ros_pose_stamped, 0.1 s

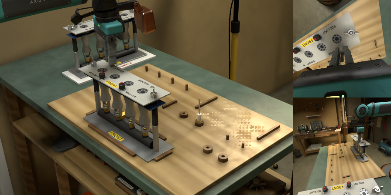R 647 53 1063, 0 0 -100, 3 100 0, 15. Camera 218 -1101 1608, 37 79 -48, 89 -44 -5
pose: {position: {x: 0.6467, y: 0.0530, z: 1.0627}, orientation: {x: 0.013, y: 1.000, z: -0.001, w: 0.002}}
gripper: {position: 0.0155}

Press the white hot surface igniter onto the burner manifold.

pose: {position: {x: 0.6468, y: 0.0530, z: 1.0586}, orientation: {x: 0.013, y: 1.000, z: -0.001, w: 0.003}}
gripper: {position: 0.0005}
